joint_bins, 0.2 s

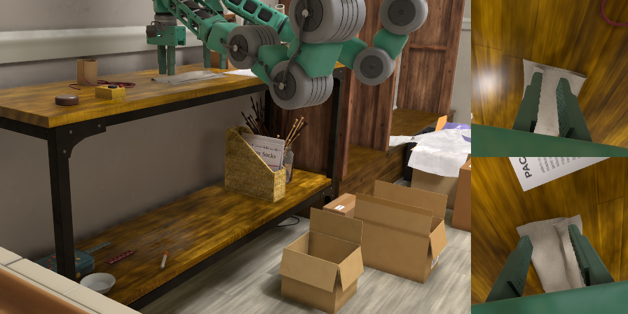R joints -12 23 79 13 111 159 34, 551 -114 804, -3 0 -100, -100 3 3, 51. L joints -12 21 79 16 109 161 30, 548 116 802, -2 0 -100, 100 -2 -2, 21. Torso joints 15. Base. Camera -506 1274 1024, 55 -79 -28, -82 -58 3

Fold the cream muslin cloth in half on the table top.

129 138 111 132 132 124 131 30 127 139 113 129 130 125 131 35 128 128 128 128
